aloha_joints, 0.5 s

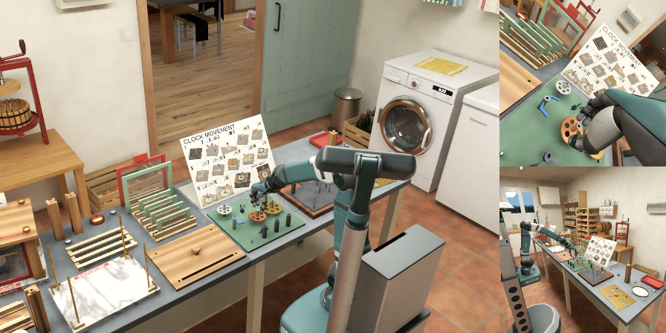R joints 6 3 123 17 0, 538 -38 109, 1 0 -100, 99 -11 1, 28, tips 15 25 124, 22 68 125, 4 69 126. Torso joints 471. Base. Camera -564 890 1186, 66 -53 -53, -61 -79 3
[0.112, 0.047, 2.146, 0.290, -0.003, 0.30, 0.015, 0.025, 0.124, 0.022, 0.068, 0.125, 0.004, 0.069, 0.126, 0.471, 0.000, 0.000, 0.000]

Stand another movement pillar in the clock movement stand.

[0.068, -0.092, 2.342, 0.248, -0.003, 0.30, 0.016, 0.025, 0.124, 0.022, 0.068, 0.125, 0.004, 0.069, 0.126, 0.471, 0.000, 0.000, 0.000]
